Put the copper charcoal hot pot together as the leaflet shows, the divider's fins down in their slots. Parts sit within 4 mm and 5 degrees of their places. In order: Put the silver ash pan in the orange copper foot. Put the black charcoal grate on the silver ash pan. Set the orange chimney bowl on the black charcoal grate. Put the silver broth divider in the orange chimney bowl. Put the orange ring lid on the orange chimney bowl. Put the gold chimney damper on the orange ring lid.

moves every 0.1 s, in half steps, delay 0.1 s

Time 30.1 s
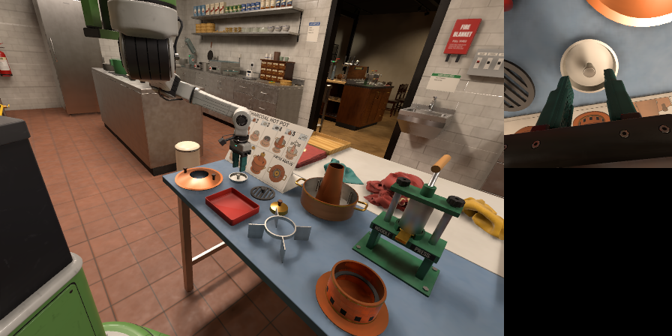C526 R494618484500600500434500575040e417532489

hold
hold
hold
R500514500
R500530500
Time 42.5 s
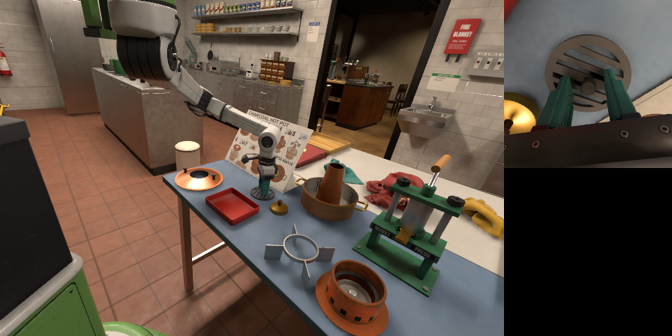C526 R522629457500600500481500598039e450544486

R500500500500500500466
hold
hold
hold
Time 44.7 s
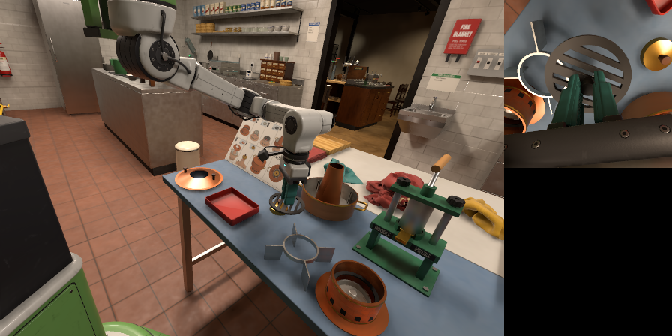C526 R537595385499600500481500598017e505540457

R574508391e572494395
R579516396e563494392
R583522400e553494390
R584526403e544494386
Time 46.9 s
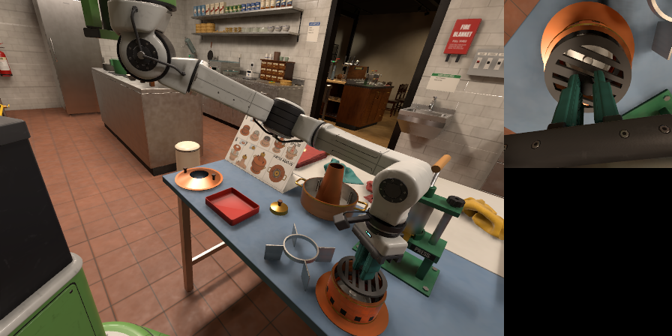C526 R572609340499600501481499598017e525538406

R498554499
R500546500
R500530500
R500512500
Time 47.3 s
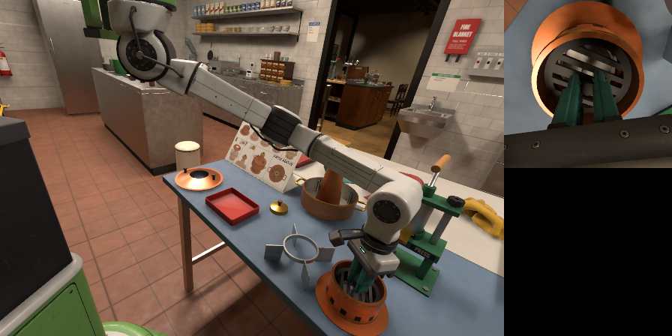C526 R572619340499600501481499598017e523543403

hold
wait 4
R499500497
hold
hold
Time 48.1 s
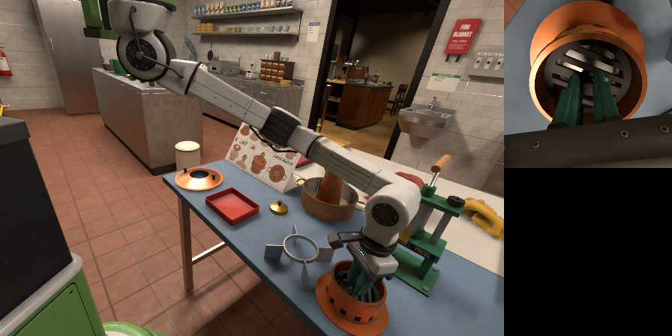C526 R572619340499600501481499598017e523543403

hold
R498500499500500500523
hold
hold
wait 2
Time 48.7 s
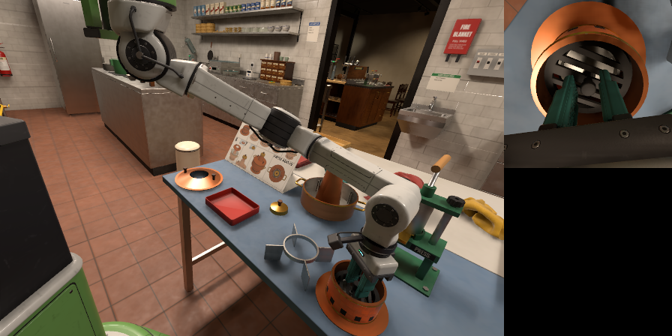C526 R572619340499600501481499598038e523543403

hold
hold
hold
R500480500500500500490
R497456501e508478515
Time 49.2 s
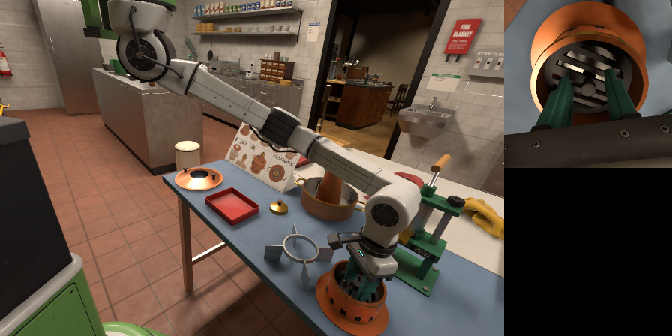C526 R572618340499600501481499598040e523543403

R484428510e511468538
R471408524498502499500e510466562
R460398543497506501500
R455396556497510501500
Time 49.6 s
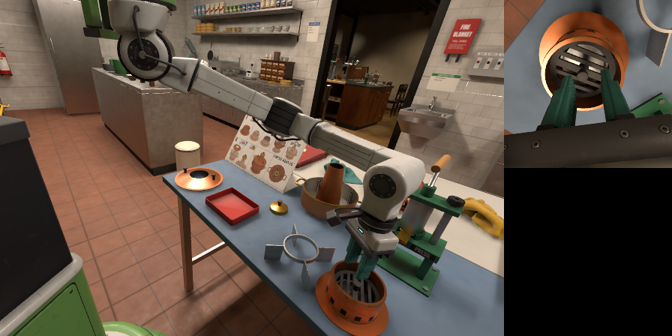C526 R567601344500600500483500599030e525536415

R460402574496512500500
R469412587496512500500e481472600
R485424601495512502500e475470599
R498438610495512502500e469470596
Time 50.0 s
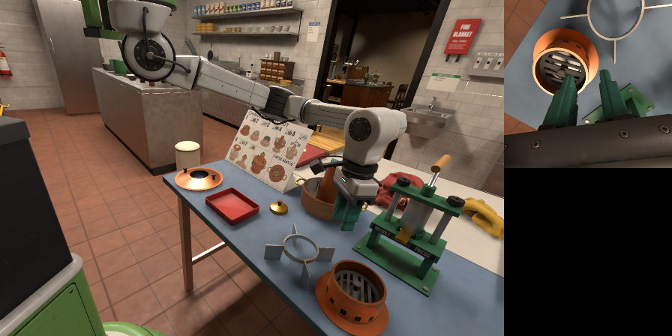C526 R561582362501600496492504600030e521531436

R514456620495512502500
R524470622497512501500
R534482623497512501500
R540490621496512500500e463488560
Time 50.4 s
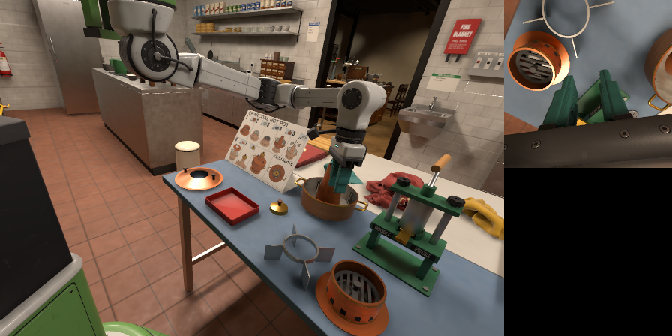C526 R565575387500600493500507600030e513528454

R544498621496512500500e464490552
R547502620496512500500e469492541
R548508618496510500500e477494529
R549510616496510500500e486492520
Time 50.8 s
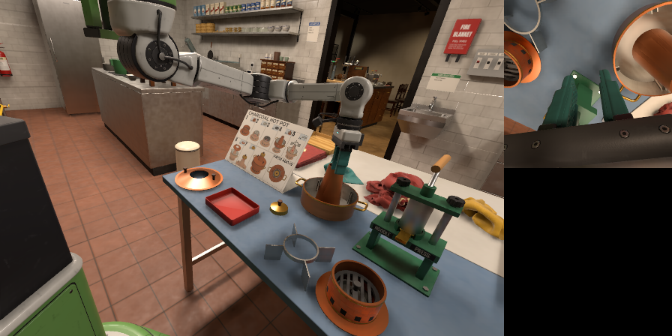C526 R575575412499599489509511599030e506526463

R549514610496510500500e493492510
R545514601e501492503
R533516574500504500500e504492497
R522516546
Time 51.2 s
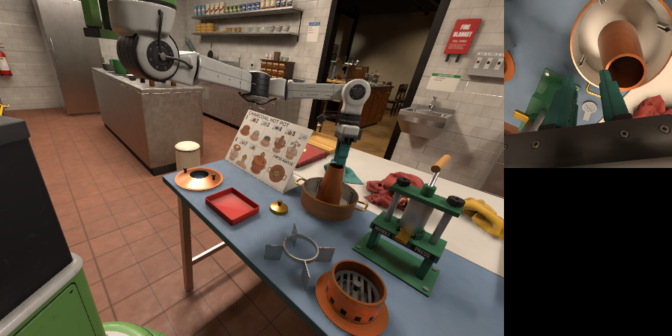C526 R584579433498599487513514598030e506524464

R511510519
R504502506501500498500
hold
hold
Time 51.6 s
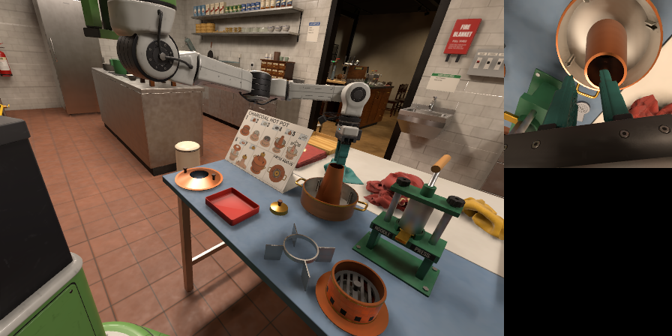C526 R585580435498599487514513598030e506524463

R500518496
R499540493501498498500
R500558491
R500564491500500500484
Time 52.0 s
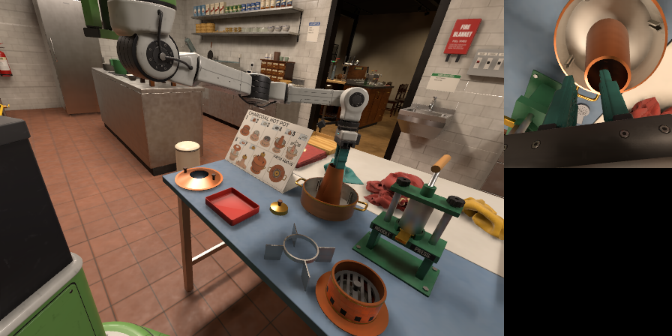C526 R585587434499599487513513598030e506528462

R500554491
R498536495
R499516497
hold
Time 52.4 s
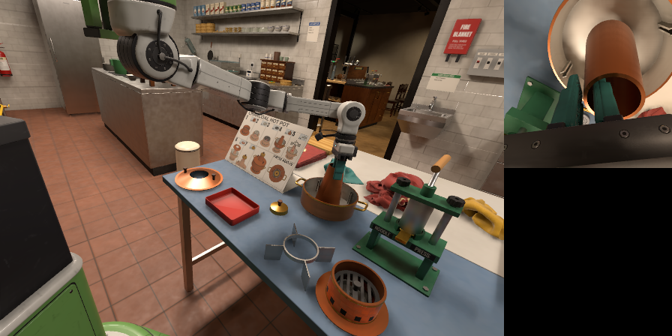C526 R585595433498599487514513598014e506533460

hold
R500498500500500500486
hold
hold
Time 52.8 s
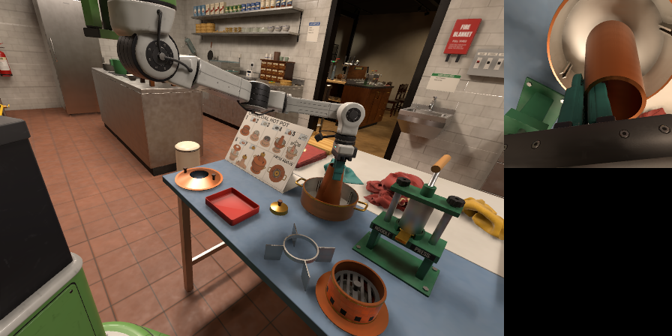C526 R585595433498599487513513598008e506533460

hold
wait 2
R498484499
R495468496
R484450483
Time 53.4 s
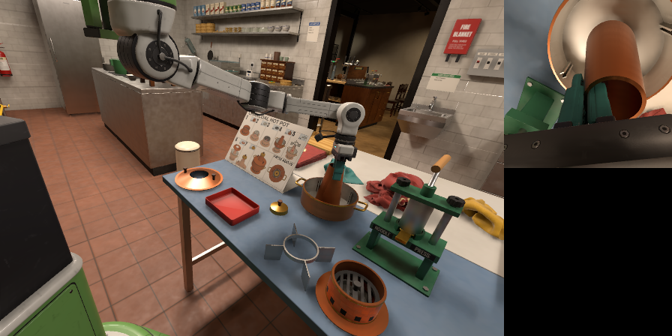C526 R585595433498599487514514598008e506532461

R469436467e485478526
R451434450501502498500e479482530
R438436439501504498500e480484528
R428440432502506501500e480488524
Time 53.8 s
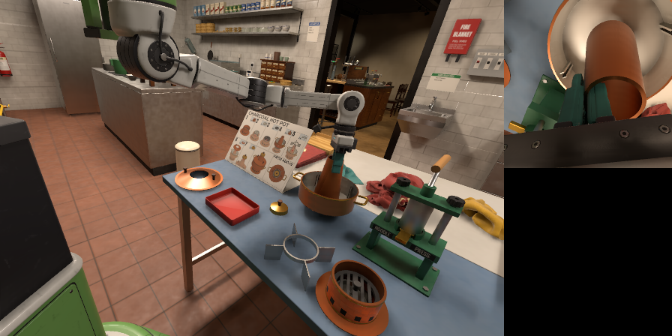C526 R577583425499599487514513598008e502529466

R425442431502506501500e485492517
R424446426500508500500e489492513
R424450426500508500500e497490507
R427452421500506500500e505492498
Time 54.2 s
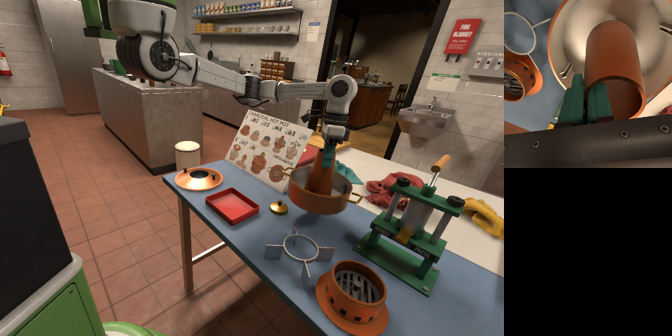C526 R561573410498599487518513597008e499528469

R433454417500506500500e518490486
R447460408500506500500e530490474
R461470401500506500500e545488457
R485482393500508500500e558488439
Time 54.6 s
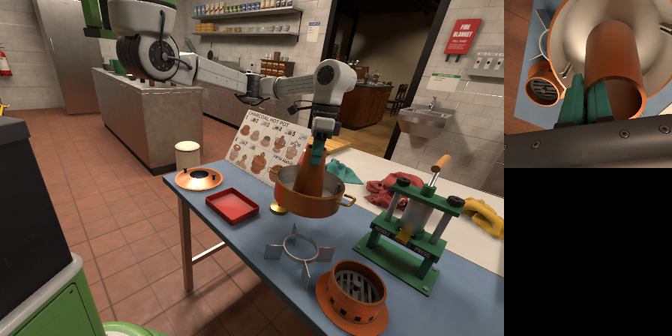C526 R549565393497599487522513597008e505526464

R508490391502508501500e565488425
R528498391503506499500e566486412
R537502394501506498500e559488409
R547506398500506500500e552490405
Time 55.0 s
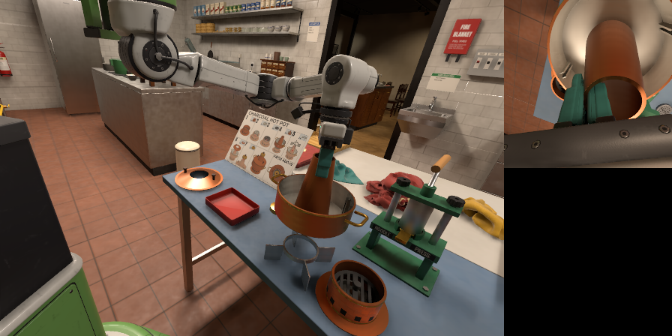C526 R551565370496599488526513596008e518525447

R553508399e547488401
R555510400501502498500e543486396
R554508402e536484397
R551508411e528482405
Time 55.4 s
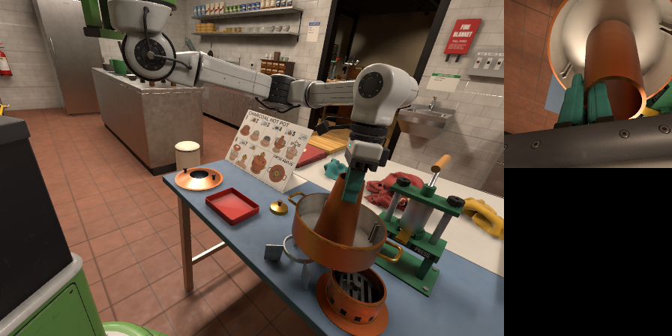C526 R561568349495599487529514595008e527523425

R545508424e521486410
R532506447503500499500e511490434
R520504467e506490459
R511500487
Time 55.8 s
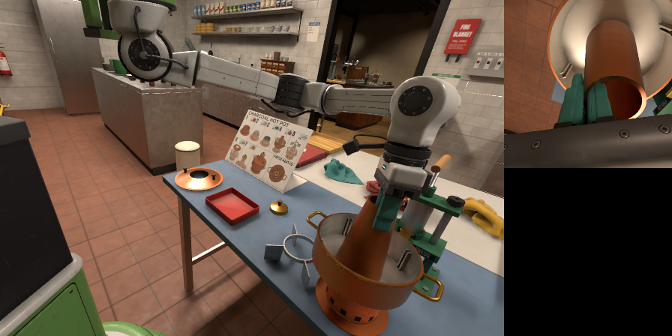C526 R569571334495599487530514595008e529521411

hold
hold
hold
R501508503
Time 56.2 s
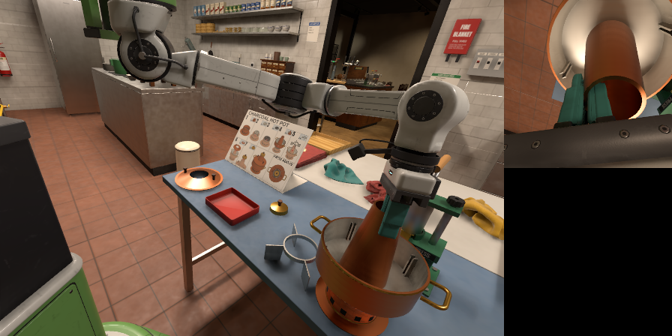C526 R570571333496599487529513595008e529521410

R501520503502502496500
R501526503
R499520502
R499518502
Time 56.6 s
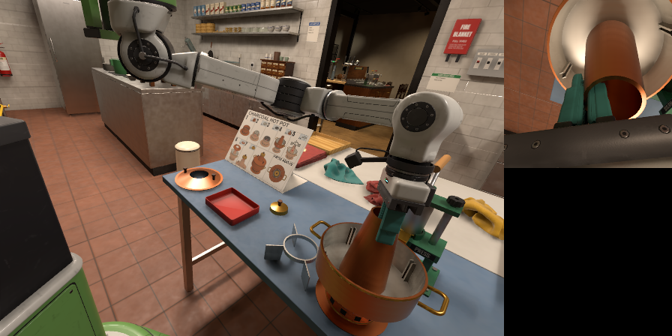C526 R570577333497599487530513594008e529524411

R500512500
hold
hold
R497498501503500499500
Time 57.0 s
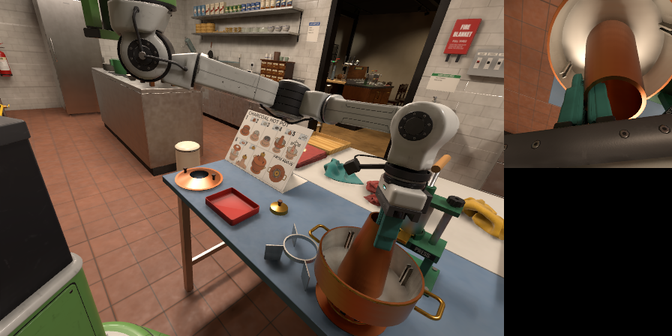C526 R570579333497599487530513594008e529525411

hold
hold
R500494500
hold
hold
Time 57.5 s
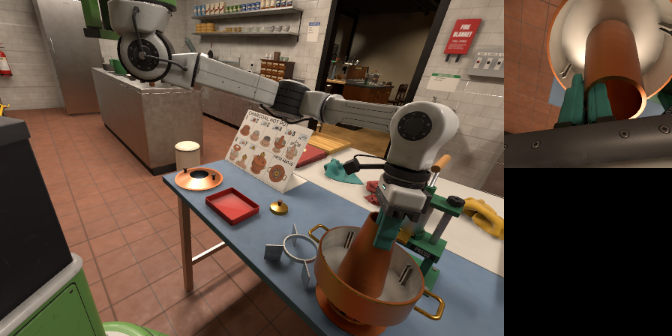C526 R570579333497599488530512594008e529525410

hold
R500500500498500499522
hold
hold
hold
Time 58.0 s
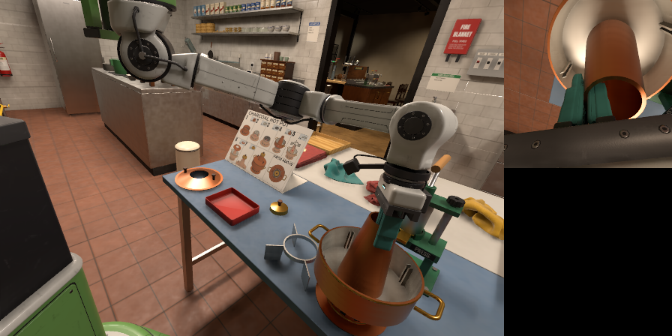C526 R570579333497599487530514594011e528526411

hold
hold
hold
hold
R501480503
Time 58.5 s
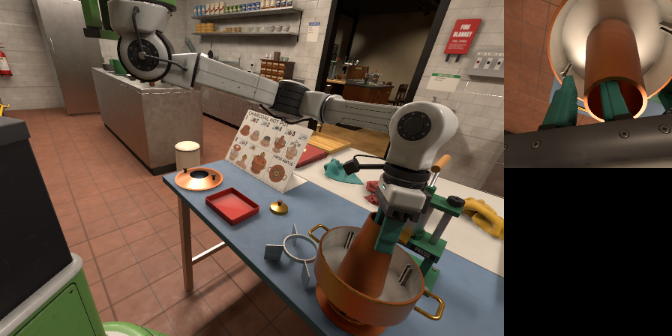C526 R570579333497599487530513594030e528526411

R502460505
R498446508
R490446515501500498500
R467458528502496496500
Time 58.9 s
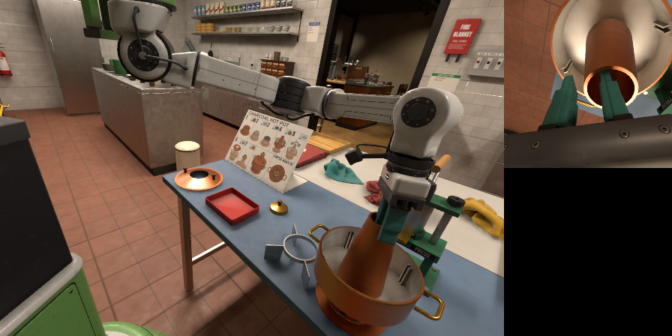C526 R570571335497599487530513594030e529522413

R441476545503492495500e489496570
R420494561503484488500e480508588
R409508570505478485500e472516595
R406532571506476483500e467526588
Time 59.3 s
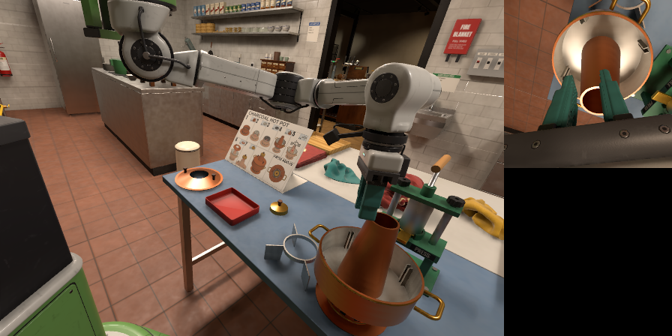C526 R557566345505599489523509597030e525523430

R413556567508474484500e465534574
R423580559508474484500e464544556
R435596549507476486500e466552539
R443604541508480488500e466558530
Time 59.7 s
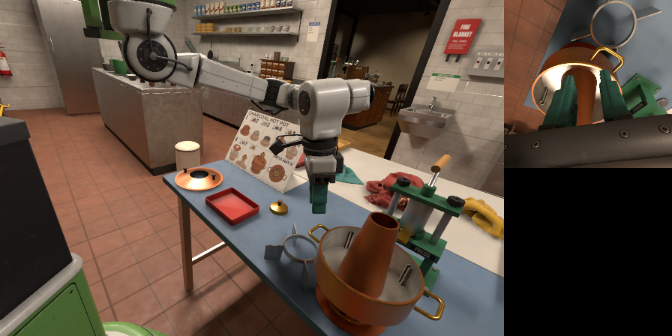C526 R540580358519598496506503600030e518531443

R446606539506486492500e463558527
R450602536e459554529
R454596531e459548529
R467574522e468536520
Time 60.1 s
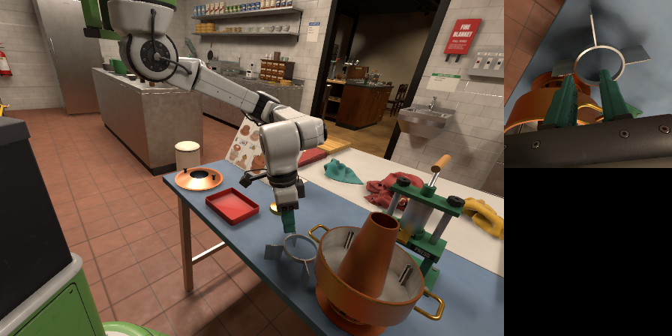C526 R529601366525597501498499600030e510543449

R481550513e479524512
R492524507e488512506
R496508503e497502501
hold
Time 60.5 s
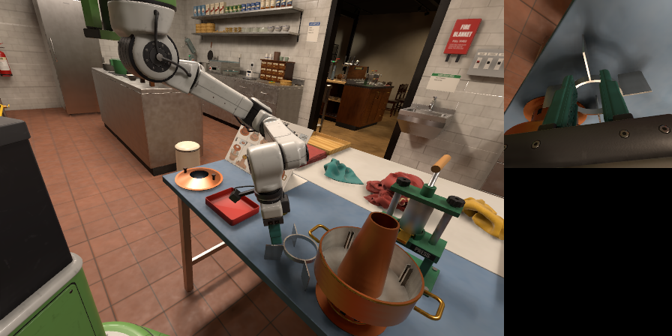C526 R526611369524597501498499600030e507546451

hold
hold
R504514500500498500500
R509530500
R509542500
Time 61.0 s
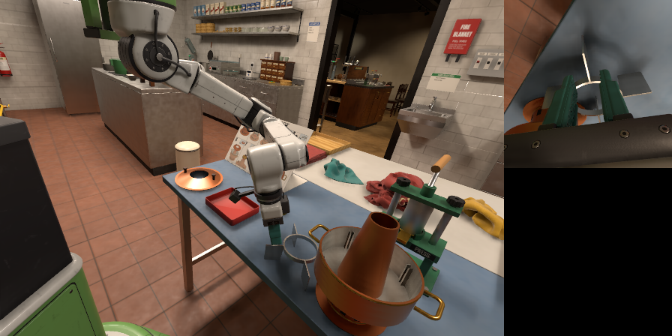C526 R526613369524597501497499600030e506547450

R511544501500500500479
R509538500
R507526499
R503512499
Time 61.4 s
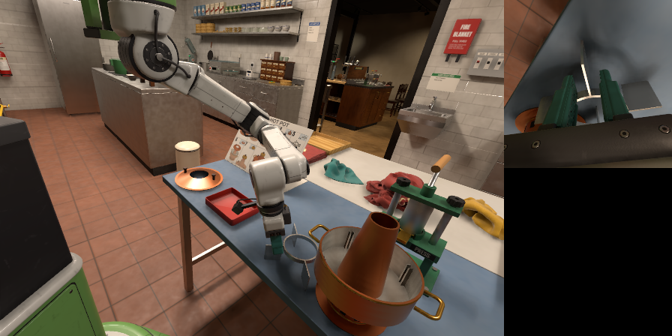C526 R528621369524597501497499600027e504551449

hold
R500500500
R500500500498500499491
Re504492502
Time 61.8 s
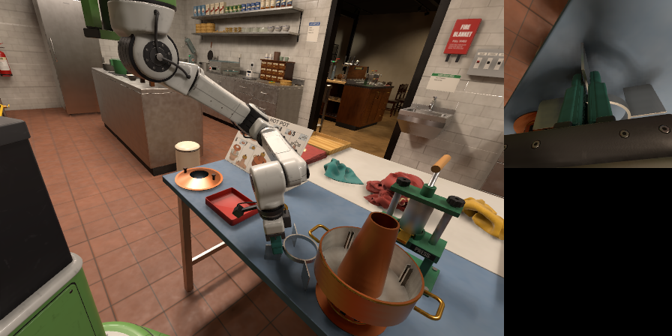C526 R528622369524597501497499600005e504551449

R500498500
hold
hold
hold
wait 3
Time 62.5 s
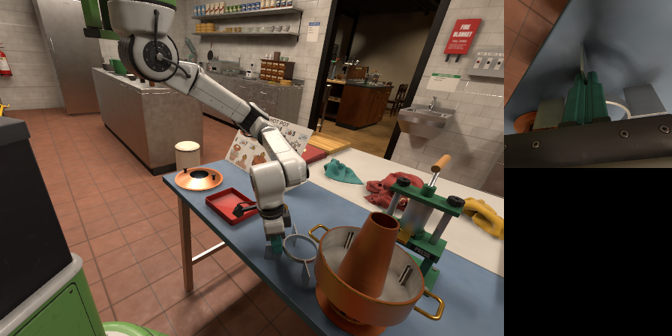C526 R528622369524597501497500600003e505550449

R495486506
R487474514
R476458526500500500500
R466444535
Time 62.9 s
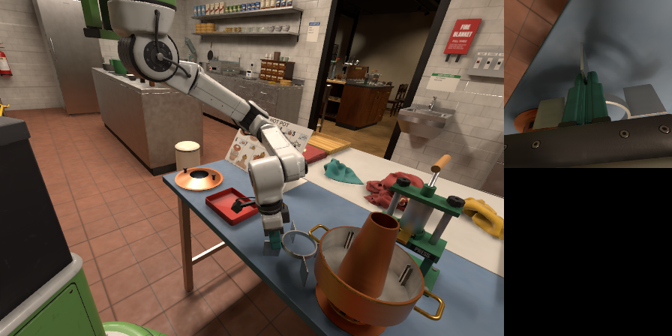C526 R525618371524597501497500600003e503548453

R460426541
R457416539e488458543
R463406531e500450533
R473398516501502498500e512450517
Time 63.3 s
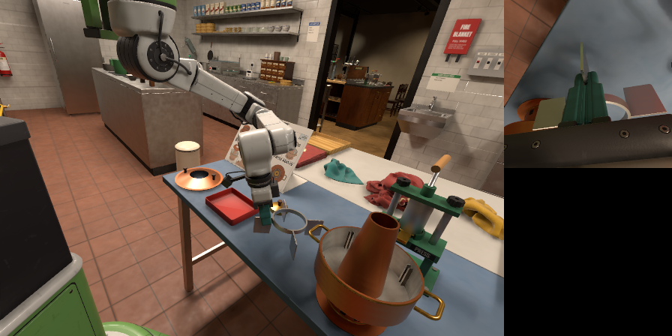C526 R517601379524597500497500600003e501540462

R492394498501504498500e526452497
R508394484e538452481
R525398472500502500500e549442468
R533404463500504500500e558412463
